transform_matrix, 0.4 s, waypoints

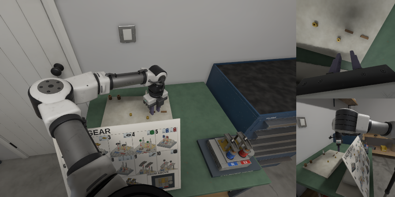R 720 -110 98, 0 0 -100, 44 -90 0, 28. Base. Camera 251 -11 657, 71 -10 -70, -13 -99 0
matrix: 0.896 0.444 0.000 0.720 0.444 -0.896 0.000 -0.110 0.001 0.000 -1.000 0.098; gripper: 0.028
base: 0.000 0.000 0.000

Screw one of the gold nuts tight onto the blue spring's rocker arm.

matrix: 0.871 0.491 0.005 0.745 0.491 -0.871 0.007 -0.076 0.007 -0.003 -1.000 0.085
